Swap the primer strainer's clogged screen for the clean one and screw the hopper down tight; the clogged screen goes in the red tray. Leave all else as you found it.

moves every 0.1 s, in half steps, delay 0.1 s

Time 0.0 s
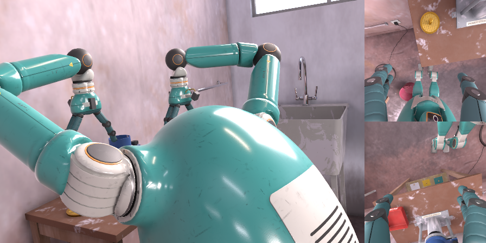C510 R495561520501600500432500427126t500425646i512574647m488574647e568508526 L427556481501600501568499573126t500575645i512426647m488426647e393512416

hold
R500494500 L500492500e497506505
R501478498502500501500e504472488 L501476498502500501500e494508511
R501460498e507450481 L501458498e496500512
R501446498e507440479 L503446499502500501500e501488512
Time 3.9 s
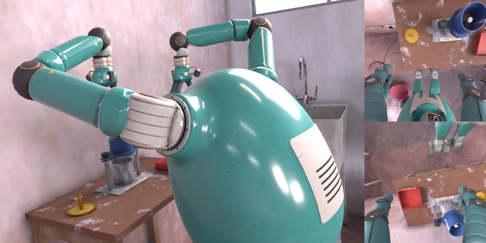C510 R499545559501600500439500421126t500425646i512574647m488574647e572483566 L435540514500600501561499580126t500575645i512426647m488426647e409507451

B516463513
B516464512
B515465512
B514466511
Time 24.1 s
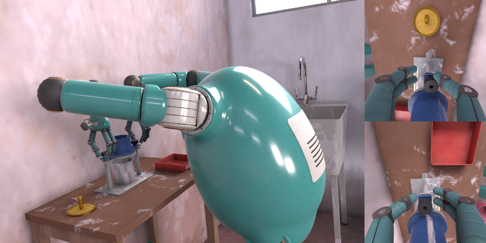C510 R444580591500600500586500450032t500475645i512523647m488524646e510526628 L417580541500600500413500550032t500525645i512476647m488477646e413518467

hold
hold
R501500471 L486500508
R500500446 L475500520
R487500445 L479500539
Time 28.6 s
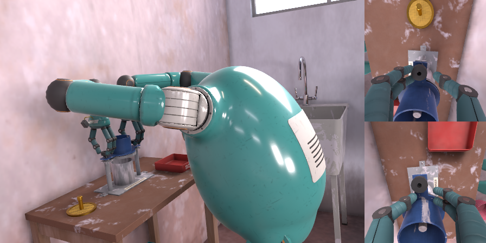C510 R439579580500600500586501450031t500476645i512524647m488524647e502526622 L416579552501600499413501550037t500525645i512468648m488473647e414519478

R492502556t500499500 L527502495i500510499m500502500
R511500556 L519500462
R523502545i500491498 L506498445i500502500
R517504508i500493498 L486500447i500499500m500499500
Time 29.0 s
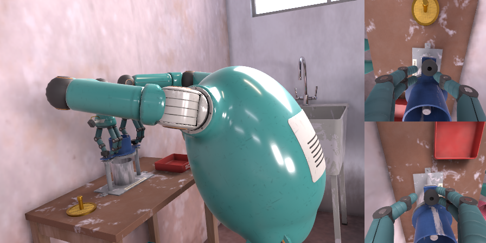C510 R438579588500600499586500450038t500476645i512529648m488532648e505526625 L421579551500600500413500550031t500525645i512477647m488477647e415518477

R505504466i500498499m500489498e491494494 L475506452
R500502462m500490498 L471504476t500491499
R501500483i500501500m500492498 L471500506
Rm500499500 L482498539t500499500
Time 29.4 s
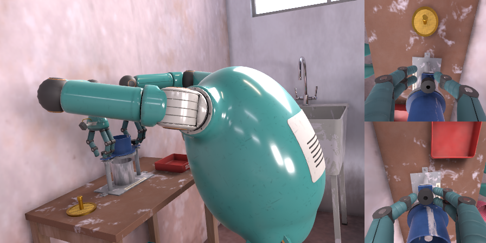C510 R440580586500600500586500450031t500475645i512523646m488523646e505526625 L416580542500600500413500550033t500526645i512476647m488476647e413518468

Rm500502500 L496500559
Rm500503501 L510500558
L519502542m500508499
L515504505i500510498
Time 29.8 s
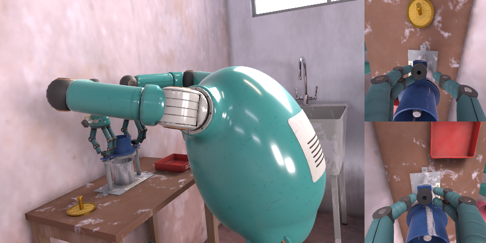C510 R441580586500600500586500450031t500475645i512524646m488523646e505526625 L416579552501600499413501550037t500525645i512466648m488474647e414519478

Rm500501500 L504504465i500512498m500502500
L500502462i500510498
Li500506499
L501500497i500500501
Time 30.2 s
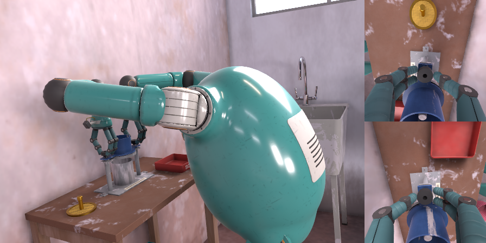C510 R441580586500600500586500450032t500475645i512524646m488524647e505526625 L417580548500600500413500550030t500525645i512478646m488476647e414519475

Li500497501
hold
hold
hold
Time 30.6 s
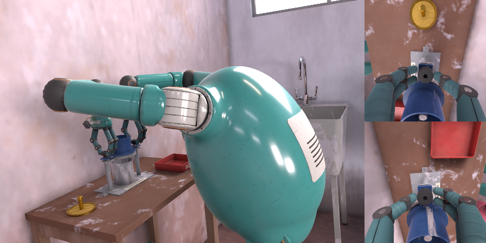C510 R441580586500600500586500450032t500475645i512524646m488524647e505526625 L417580548500600500413500550031t500525645i512477647m488476647e414519474

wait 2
Rt500505500i500496500m500495500 L499500498t500495500i500505500m500505500
hold
Rt500505500i500496500m500495500 Lt500498500i500505500m500505500
Rt500499500i500496500m500496500 Lt500497499i500502499m500502499
Rt500507498i500497499m500496499 Lt500486494i500509496m500510496
